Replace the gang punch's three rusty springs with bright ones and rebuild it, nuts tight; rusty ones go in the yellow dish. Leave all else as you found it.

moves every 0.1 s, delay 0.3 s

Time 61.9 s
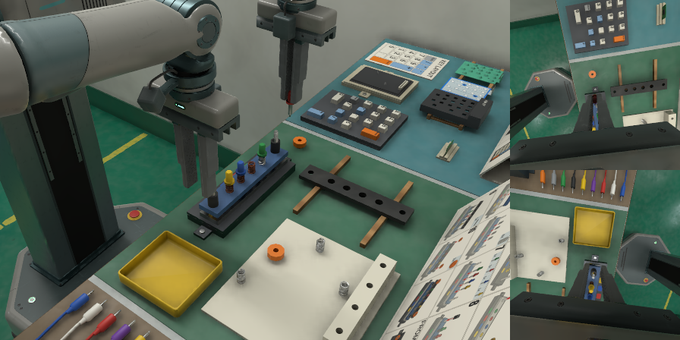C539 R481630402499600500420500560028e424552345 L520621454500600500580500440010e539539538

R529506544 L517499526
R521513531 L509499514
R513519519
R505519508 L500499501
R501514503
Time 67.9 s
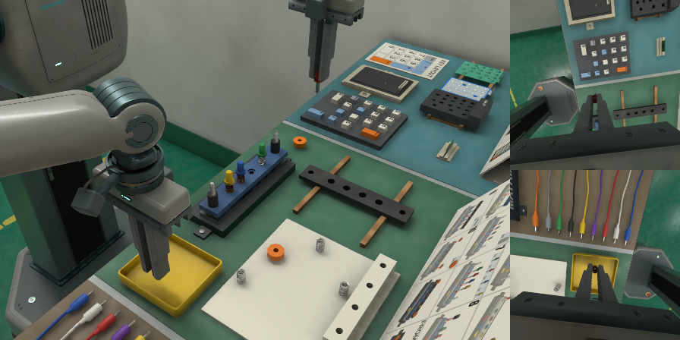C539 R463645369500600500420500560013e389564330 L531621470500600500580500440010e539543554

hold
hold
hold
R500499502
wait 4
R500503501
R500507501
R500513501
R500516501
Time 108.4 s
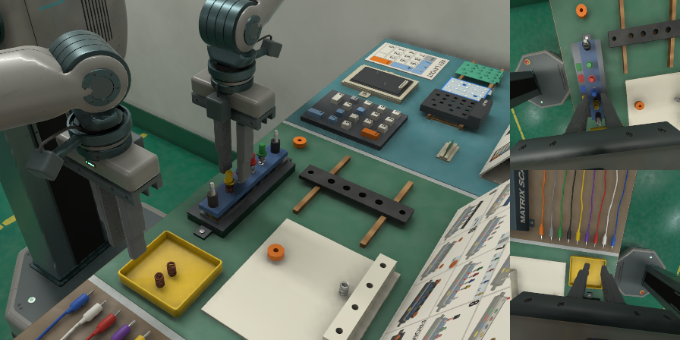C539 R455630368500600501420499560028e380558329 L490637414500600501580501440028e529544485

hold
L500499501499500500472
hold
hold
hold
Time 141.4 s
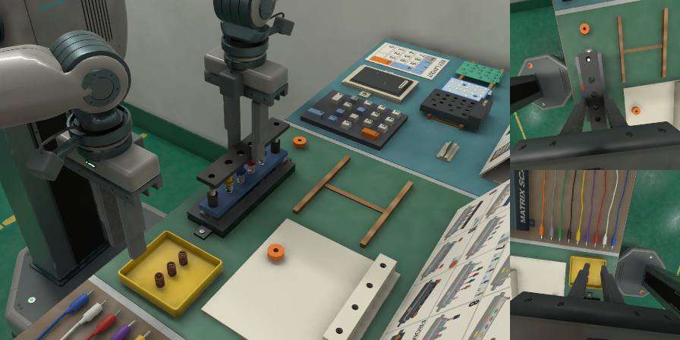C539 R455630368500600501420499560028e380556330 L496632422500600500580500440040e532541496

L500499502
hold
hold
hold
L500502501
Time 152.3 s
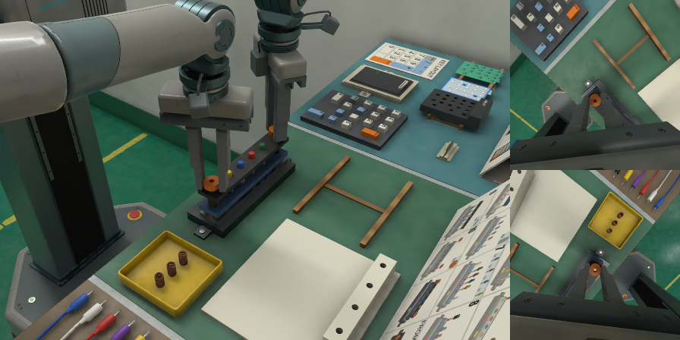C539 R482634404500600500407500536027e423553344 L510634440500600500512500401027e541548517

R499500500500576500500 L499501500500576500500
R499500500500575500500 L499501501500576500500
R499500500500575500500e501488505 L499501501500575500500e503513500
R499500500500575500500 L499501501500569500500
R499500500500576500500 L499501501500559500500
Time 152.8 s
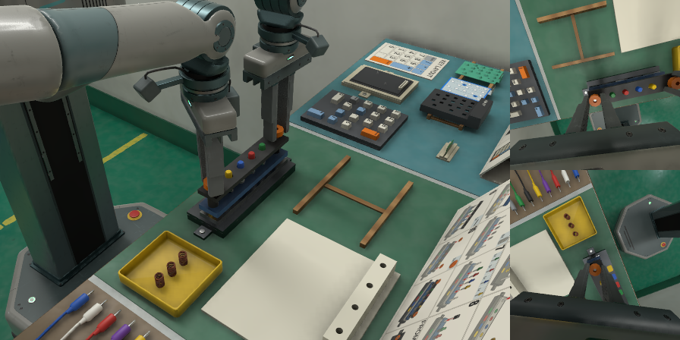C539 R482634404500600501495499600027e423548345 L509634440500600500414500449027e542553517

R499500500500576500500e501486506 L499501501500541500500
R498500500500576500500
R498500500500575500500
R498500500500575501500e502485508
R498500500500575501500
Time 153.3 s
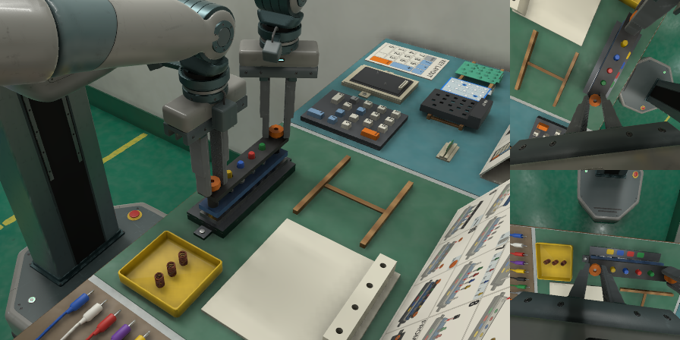C539 R482634403500600500584500554027e423542347 L509634440500600500401500510027e543556518

R498500501500572500500
R499500501500553500500
hold
hold
hold
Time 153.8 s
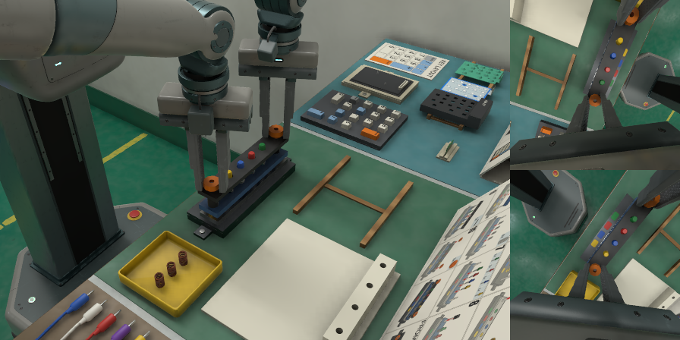C539 R482634403500600500595500470027e423536350 L509634440500600500401500511027e543556518

hold
hold
R499500500500500500511 L499501501501500500511
hold
hold
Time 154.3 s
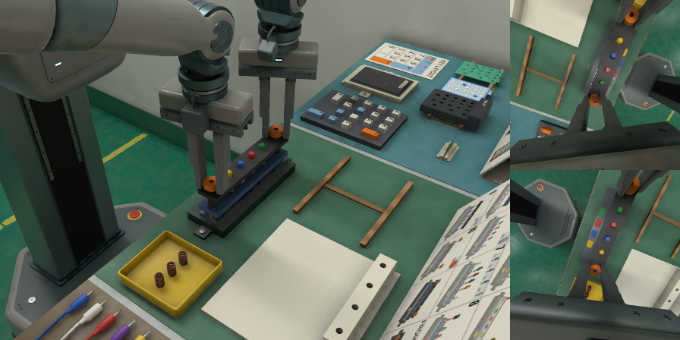C539 R482634403500600500592500460028e423535351 L509634440500600500401500511027e543556518

hold
R499499501 L499499500500487500500
L499498500500465500500e499494500
L499499500500444500500
L499498500500432500500
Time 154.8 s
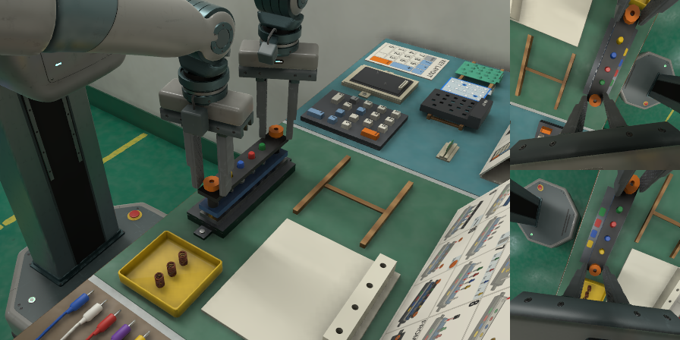C539 R482634403500600500592500460038e423535351 L509635440500600501400500509038e543556517

R499499500500493500500 L499499501500427500500e497490498
R499499500500481500500 L499499501500426499500
R499499500500464500500 L499499501500425499500
R499499501500447500500e501513495 L499499501500425500500e497489499
R500499501500434500500 L499499500500424500500
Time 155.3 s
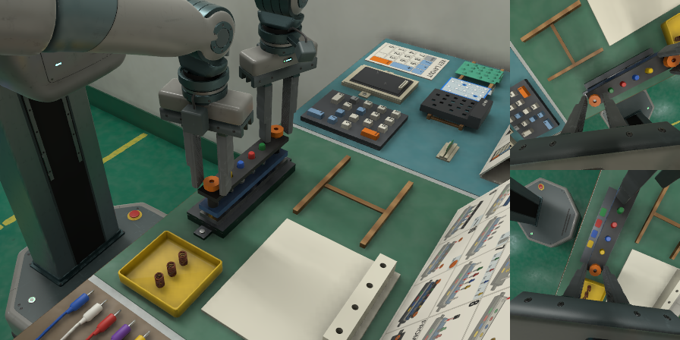C539 R482634403500600500594500467038e423536350 L509635440500600500429500430038e542552517

R500499501500428500500 L499499500499424500500
R500499501500426500500e501517493 L499499500500424500500e496488498
R499499500500425500500 L499499501500425500500
R499499500500425500500 L500499501500425500500
R499499501500424500500e501515494 L499498501500425500500e495486498
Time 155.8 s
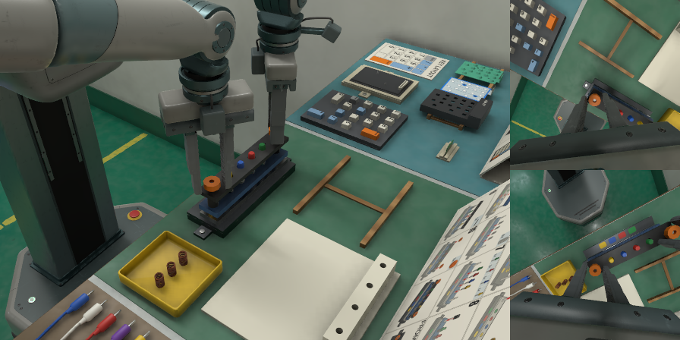C539 R482634403500600500587500549038e423541348 L509635440500600500525500403038e541548517

R499500501500425500500 L499499501500425500500
R499499501500424500500 L499498501500425499500
R499499501500425500500e500513495 L499499501500425499500e494485496
R499499501501425500500 L499499500500424499500
R499499500501425500500 L499499500500424500500
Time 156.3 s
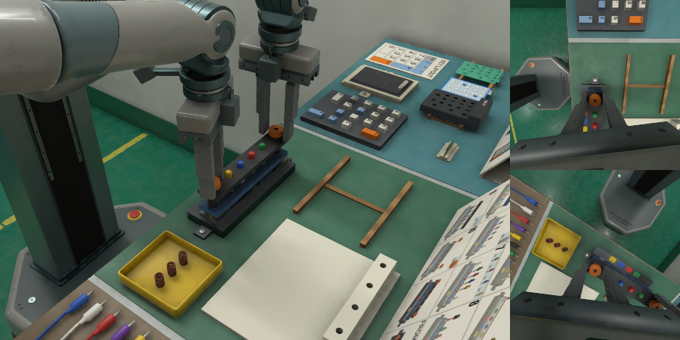C539 R482634403499600500491500600038e423547346 L509634441500600500598500482038e539542516

R499499500500424500500e500513496 L500499500500424500500e493484495
R500500500500424500500 L500499500500425500500
R500499501500425500500e501511497 L499499501500425500500
R499500501500425500500 L499499501500425499500
R499499501500425500500e501510498 L499499501500425499500e489480493
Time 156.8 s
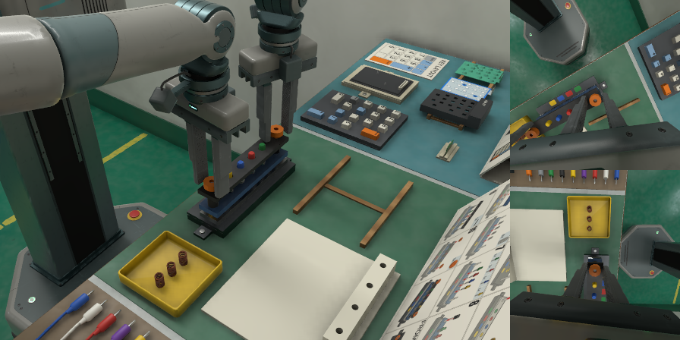C539 R482634403500600500414500552038e423552344 L509634440500600500572500569038e536535515

R499499501500424500500 L499499501500425500500
R499499501500425500500 L499499501500425500500e486478491
R499499501500425500500 L499499501500430500500
R499499500500425500500e501511498 L500498500500440500500
R499499500500424500500 L500498500500456500500
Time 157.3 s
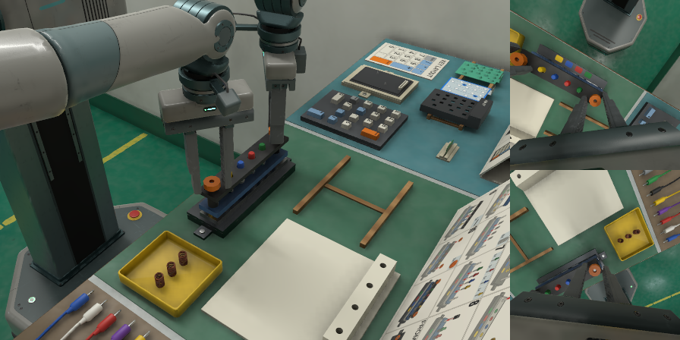C539 R482634404500600500417500444038e423556343 L509634440500600500467500594038e531527512

R500499501500424500500e501507499 L500499501500474500500
R500499501500425500500
R500499501500425500500
R499499501500437500500 L499499501
R499499501500459500500
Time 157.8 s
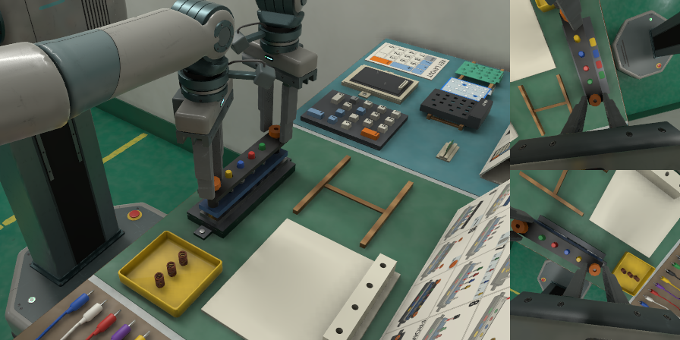C539 R482634403500600500497500400038e423560342 L509634440500600500427500568038e527521510

hold
hold
R500499501500498500462 L499499501500500500462
hold
L499499501
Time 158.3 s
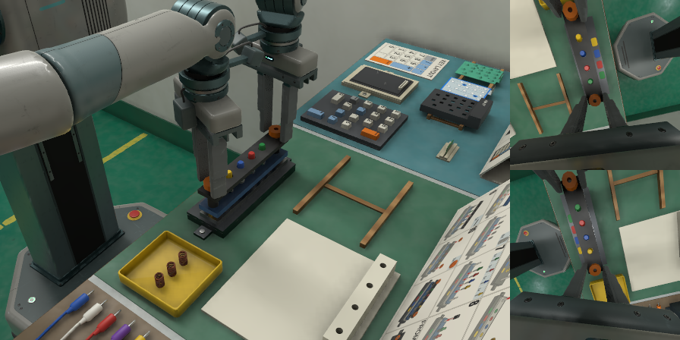C539 R482634404499600500551501414038e424562342 L509634440500600500426500568038e527521510

hold
R499500501500513500500e500498500
R499500501500535500500
R499500501500556500500
R499500501500568500500e499491501
R499500501500573500500 L499499501500507500500
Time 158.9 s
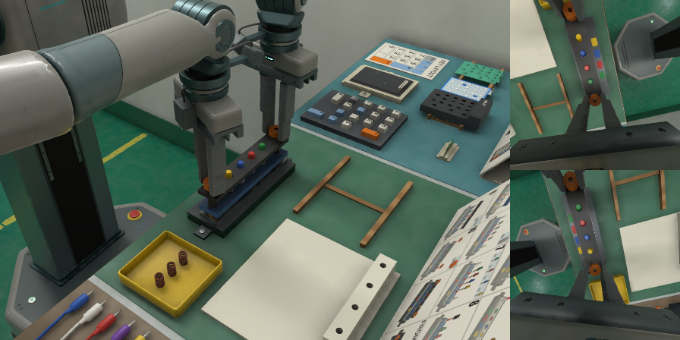C539 R482634403499600501546501411026e424561342 L509634440500600500426500568026e527521510

R499500501500575500500 L499499501500519500500
R499500500500576500500 L499499501500536500500
R499500500500576500500e501492503 L499499501500553500500
R499500500500575500500 L499499501500566500500
R499500500500575500500 L499499501500572500500e514523506
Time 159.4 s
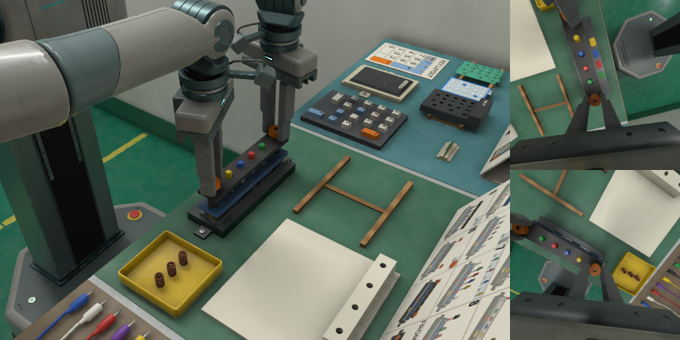C539 R482634404500600501446501416026e423558343 L509634440500600500439500579026e528523511

R499500500500575501500 L499499501500574500500
R499500500500576501500e502490504 L499499501500575500500
R499500500500576501500 L499499501500575500500
R499500500500576501500 L499499501500576500500e510521504
R499500500500575501500 L499499501500576500500
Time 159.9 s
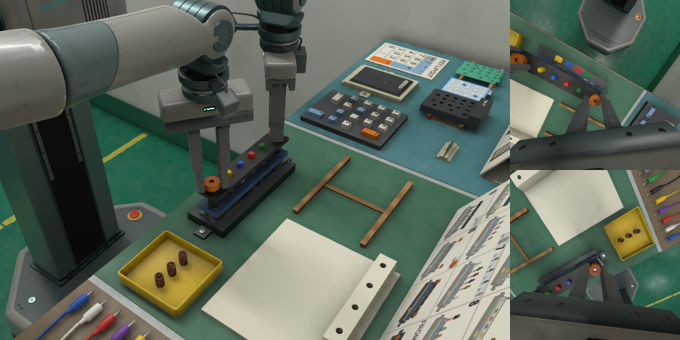C539 R482634404500600501400500493026e423554343 L509634441500600500519500598026e534531514

R499500500500575501500e501489504 L499499500500576500500e508518504
R499500500500575501500 L499499500500575500500
R499500500500576500500 L499499500500575501500
R499500500500576500500e501488505 L499499500500575501500e507517503
R499500500500576500500 L499499500500575501500
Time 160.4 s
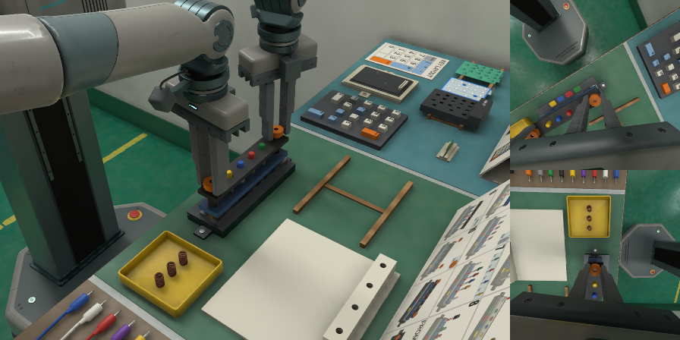C539 R482634404500600500453500588026e423549345 L509634441500600500597500523026e537539515

R499500501500575500500 L499499500500576500500
R499500501500575500500e502487506 L499499500500576500500e506516502
R499500501500575500500 L499499500500576500500
R499500501500576500500 L499499501500575501500
R499500501500576500500e502486507 L499499501500575500500e504514500
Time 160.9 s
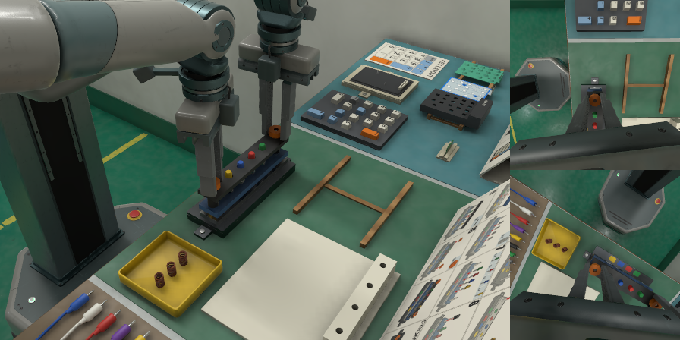C539 R482634403500600500543500590026e423544347 L509634441500600500576500435026e540545517

R499500501500576500500 L499499501500575500500
R499500501500570500500 L499499501500575500500
R499500501500560500500 L499499501501575500500e503512499
R499500501500544500500 L499499501501576500500
L499499501500576500500e502510499
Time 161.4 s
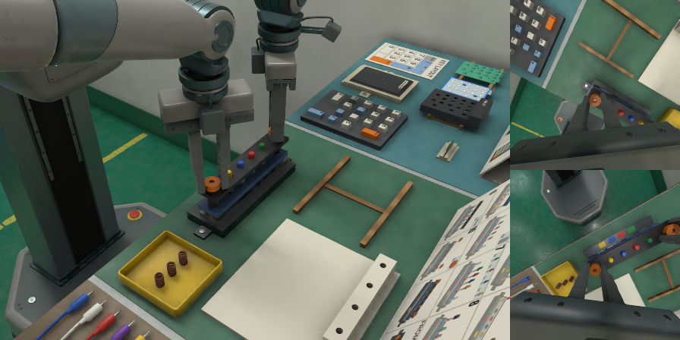C539 R482634403500600500600500508026e423538349 L509634440500600500482500402026e542551518

L499499501500576500500
R499500501500504500500 L499499501500575500500
L499499501500563500500
L499499501500541500500
hold
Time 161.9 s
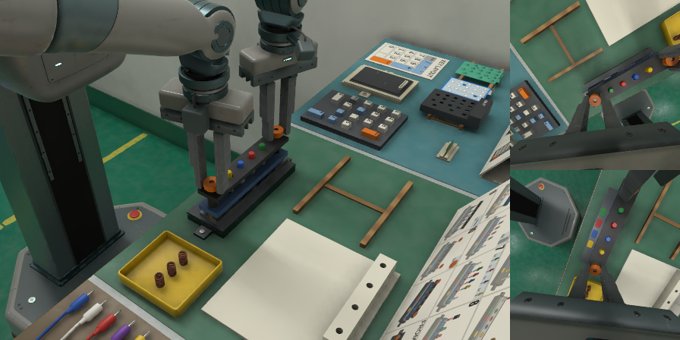C539 R482634403500600500592500461026e423536351 L509634440500600500406500466026e543555518

hold
hold
hold
R499500501500499500512 L499499501500500500512
hold
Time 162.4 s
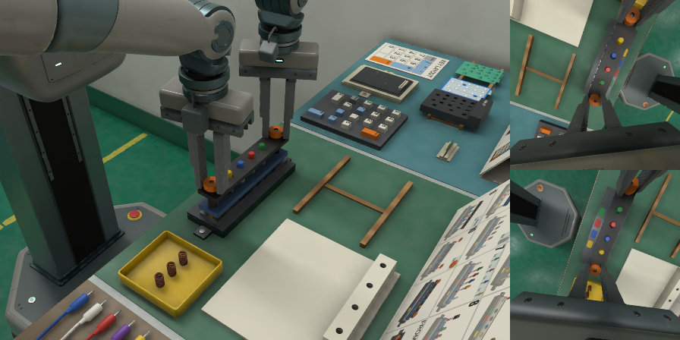C539 R482634403500600500592500460026e423535351 L509634440500600500401500511026e543557518

hold
hold
L499499500500496500500e499497498
L499499500500477500500e498494497
L499499500500454500500
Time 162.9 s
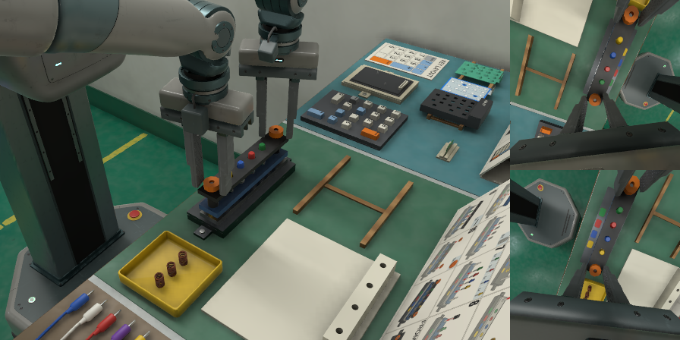C539 R482635404500600500592500460038e423536351 L509634441500600500401500511038e543557518

L499499500500437500500
R499499500500498500500 L499499501500429500500e498492499
R499499500500487500500 L499499501500426500500
R499499500500473500500e500506497 L499499501500425500500e497488497
R499499501500455500500 L499499500500424500500
